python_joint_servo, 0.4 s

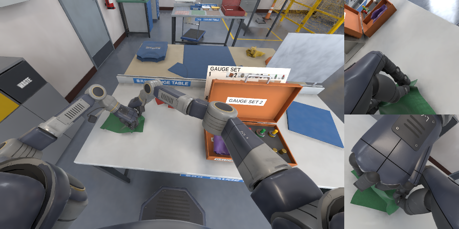R joints -21 74 -75 34 91 -54 -39, 515 240 53, 0 -1 -100, 9 100 -1, 0, tips 15 43 123, 24 47 124, 8 51 125, -10 43 56, -22 42 51. L joints 66 67 -88 85 104 -82 -80, 430 250 55, 0 0 -100, 10 99 0, 0, tips 15 -36 125, 24 -46 124, 8 -47 126, -10 -43 56, -22 -41 51. Torso joints 552. Base. Head 5 52. Camera 109 9 606, 61 5 -79, 9 -100 0
right.servo_j([-0.361, 1.287, -1.317, 0.597, 1.592, -0.942, -0.682])
right.gripper.move(0.000)
right.move_thumb(0.015, 0.043, 0.123)
right.move_index(0.024, 0.047, 0.124)
right.move_middle(0.008, 0.051, 0.125)
right.move_ring(-0.010, 0.043, 0.056)
right.move_little(-0.022, 0.042, 0.051)
left.servo_j([1.150, 1.177, -1.533, 1.475, 1.809, -1.439, -1.397])
left.gripper.move(0.000)
left.move_thumb(0.015, -0.036, 0.125)
left.move_index(0.024, -0.046, 0.124)
left.move_middle(0.008, -0.047, 0.126)
left.move_ring(-0.010, -0.043, 0.056)
left.move_little(-0.022, -0.041, 0.051)
torso.move(0.552)
base.move(0.000, 0.000, 0.000)
head.move(0.088, 0.908)

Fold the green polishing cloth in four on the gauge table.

right.servo_j([-0.330, 1.260, -1.346, 0.611, 1.605, -0.902, -0.688])
right.move_thumb(0.017, 0.062, 0.115)
right.move_index(0.021, 0.040, 0.121)
right.move_middle(0.005, 0.041, 0.120)
right.move_ring(-0.010, 0.043, 0.055)
left.servo_j([1.116, 1.149, -1.552, 1.449, 1.777, -1.411, -1.404])
left.move_thumb(0.018, -0.060, 0.115)
left.move_index(0.020, -0.038, 0.120)
left.move_middle(0.004, -0.035, 0.119)
left.move_little(-0.021, -0.041, 0.051)
